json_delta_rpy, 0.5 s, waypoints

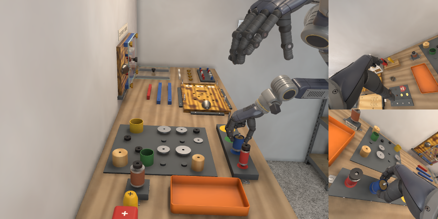R 324 -207 76, 0 -1 -100, 86 -50 0, 32, tips 15 24 124, 24 71 125, 7 71 126, -10 43 56, -22 42 51. L 506 106 461, 0 0 -100, -100 0 0, 96, tips 15 12 123, 21 -106 124, 4 -106 125, -13 -107 122, -28 -104 102. Base. Camera 821 569 574, -24 -88 -41, -97 24 4

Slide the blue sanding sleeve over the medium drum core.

{"right": {"position": {"x": 0.2, "y": 0.1, "z": -1.7}, "rotation": {"roll": 0.0, "pitch": 0.0, "yaw": -0.1}, "grip": 0.19, "thumb": {"thumb_x": 0.5, "thumb_y": 2.5, "thumb_z": -0.5}, "index": {"index_x": 0.4, "index_y": -1.3, "index_z": -0.2}, "middle": {"middle_x": 0.0, "middle_y": -1.4, "middle_z": -0.4}, "ring": {"ring_x": -0.3, "ring_y": -0.6, "ring_z": -0.2}, "little": {"little_x": 0.6, "little_y": 0.2, "little_z": 0.8}}, "left": {"position": {"x": -0.1, "y": 0.1, "z": 0.0}}, "base": {"forward": 0.1, "left": 0.2, "turn_left": 0.0}}
